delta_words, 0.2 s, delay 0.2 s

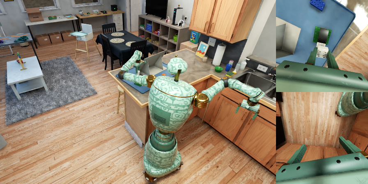R 858 917 919, 0 100 0, -80 0 59, 110. L 3 930 1627, 0 100 0, -57 0 -82, 31. Base. Camera 1098, 0 60 80, 100 0 0

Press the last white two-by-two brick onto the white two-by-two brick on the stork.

R right 0 L right 3 down 8 away 2 tipaway 0 close 31
